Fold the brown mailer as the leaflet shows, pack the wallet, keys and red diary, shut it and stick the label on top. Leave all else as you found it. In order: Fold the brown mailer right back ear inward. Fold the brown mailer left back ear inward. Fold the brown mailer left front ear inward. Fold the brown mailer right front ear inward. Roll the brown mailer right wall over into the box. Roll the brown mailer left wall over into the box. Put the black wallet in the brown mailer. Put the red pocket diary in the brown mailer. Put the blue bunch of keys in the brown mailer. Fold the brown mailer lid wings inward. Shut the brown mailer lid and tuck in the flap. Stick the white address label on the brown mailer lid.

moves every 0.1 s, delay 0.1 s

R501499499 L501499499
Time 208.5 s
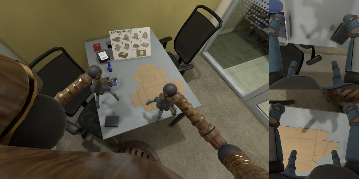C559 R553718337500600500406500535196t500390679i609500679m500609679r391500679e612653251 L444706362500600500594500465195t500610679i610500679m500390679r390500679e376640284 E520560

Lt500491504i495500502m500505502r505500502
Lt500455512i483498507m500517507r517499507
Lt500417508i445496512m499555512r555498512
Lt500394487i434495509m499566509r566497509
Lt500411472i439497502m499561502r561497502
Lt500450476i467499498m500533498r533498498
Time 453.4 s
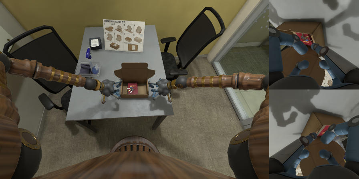C561 R540720370444580523426440530014t500500679i534500632m500534632r466500632e645595309 L467719370553581525432558456015t500500679i535500632m500466632r466500632e367582327 E500562

L492503499504509501500
L497501499501503500500
hold
hold
hold
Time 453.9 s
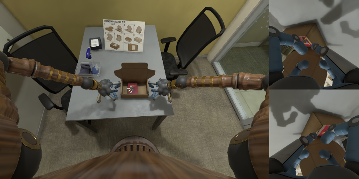C561 R540720370444580523426440530014t500500679i534500632m500534632r466500632e645595309 L464720370556580522426560470015t500500679i535500632m500466632r466500632e367581327 E500562

hold
R499499498 L501498500
hold
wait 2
R498511501 L502511502
R498522504e487517505 L504522506501501500500
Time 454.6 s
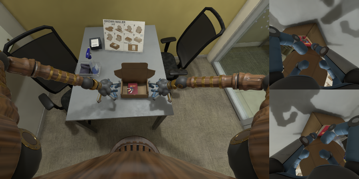C561 R540720370444580523426440530014t500500679i534500632m500534632r466500632e645596309 L464720370556580522426560470015t500500679i535500632m500466632r466500632e367580328 E500562

R498526506500501500500e487524500 L504526507
R497524506e488526496 L504524507
R494520504e489529492 L507521506
R491515503e490529489 L510516504
R490508501e491523491 L510508501
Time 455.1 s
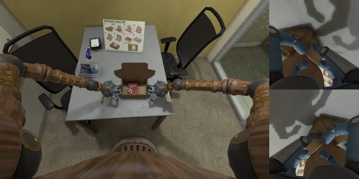C561 R538733373444580523426440531014t500500679i534500632m500534632r466500632e639607307 L468733374556580522426561471015t500500679i535500632m500466632r466500632e373592328 E500562

R491503500e493515493 L509502500
R495500500 L506499500
hold
hold
R497499490 L503500490
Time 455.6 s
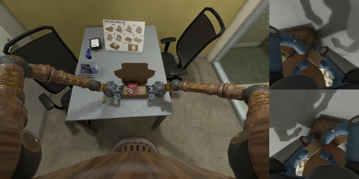C561 R535735374445580523426440531015t500500679i534500632m500534632r466500632e637614304 L470735375556580522426560471016t500501679i535500632m500466632r466500632e376595330 E500562

R496499481 L503500481t500498499
R496500476 L503500475
R496499475 L503499474
R496499475 L503499475
R498500478500500501500t500500499 L502499478t500498499
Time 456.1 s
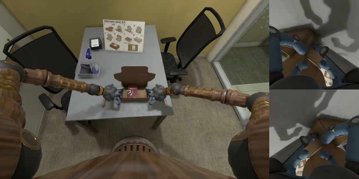C561 R535735365445580524426440531015t500499679i534500632m500534632r466500632e640617296 L470735366556580523426560471016t500501679i535500632m500466632r466500632e372596325 E500562

R504499485t500501499 L496498485
R510495492t500501499 L489495492
R512483493 L488484493
R509473491 L491473491t500501500
R505467488 L495468489
